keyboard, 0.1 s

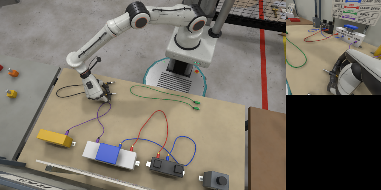R -220 1058 497, 42 90 9, 20 0 -98, 0, tips 25 49 154, 27 80 156, 9 61 92, -14 58 83, -30 58 75. Base. Camera 1875, -1 90 43, 100 1 0

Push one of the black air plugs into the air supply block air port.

> r9 thumb 1 8 -5 index 1 -7 -6
